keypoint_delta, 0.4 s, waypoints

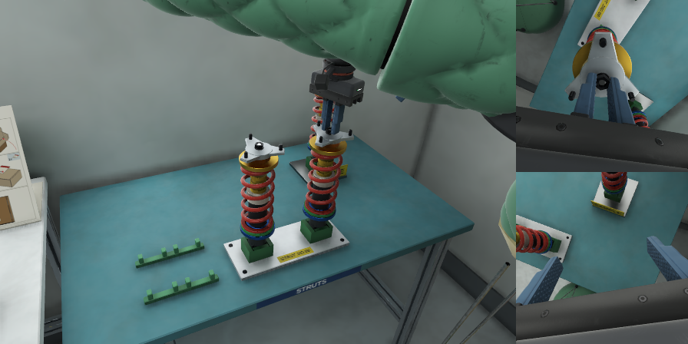R 398 360 942, -42 87 27, 56 0 83, 110. L 175 396 790, 0 100 0, -69 0 72, 16. Camera 744, 1 55 83, 100 -2 0

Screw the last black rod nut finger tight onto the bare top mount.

R500500500500500500500500500 L499499500490501506511501493
